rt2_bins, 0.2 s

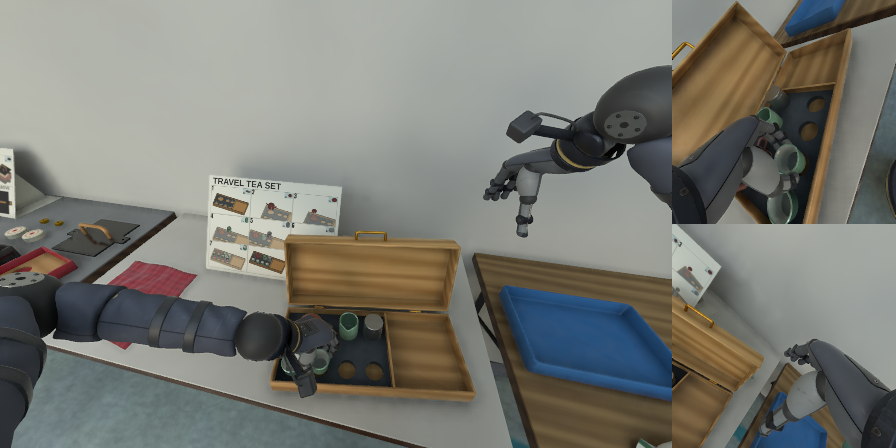R 541 -284 388, 0 0 -100, 100 0 0, 96, tips 15 -12 123, 21 106 124, 4 106 125, -13 107 122, -28 104 102. L 418 58 60, 0 1 -100, -71 70 0, 37, tips 15 -19 124, 24 -71 126, 6 -71 125, -10 -43 56, -22 -41 51. Base. Camera 138 4 637, 81 4 -59, 5 -100 0

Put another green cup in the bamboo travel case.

0 128 128 128 128 128 128 0 128 128 128 128 128 128 128 128 128 128 128 128 128 128 128 127 129 126 128 128 128 196 129 127 128 128 128 128 128 128 128 128 128 128 128 128 128 128 128 128
